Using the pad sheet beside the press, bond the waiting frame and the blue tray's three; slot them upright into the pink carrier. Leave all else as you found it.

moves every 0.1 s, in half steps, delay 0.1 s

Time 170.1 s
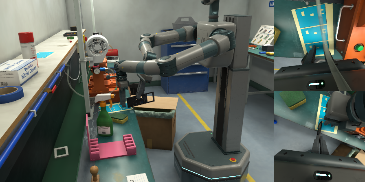C519 R493641617469595502465486593005e513563699 L468657623500600500468500595031e535579572

hold
hold
hold
hold
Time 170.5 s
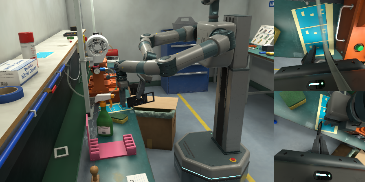C519 R493641617469595502465486593005e513563699 L468657623500600500468500595031e535579572

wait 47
R504500494502500500500
R507502487504500500500
R509504483
R507506485
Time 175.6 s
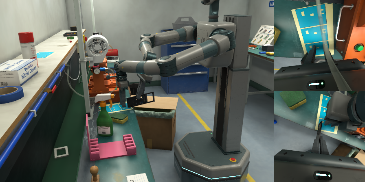C519 R493641616469595503465486593005e514563698 L468657623500600500468500595031e535579572

R504508494
R500508500
R498506504502500500500
R497502508
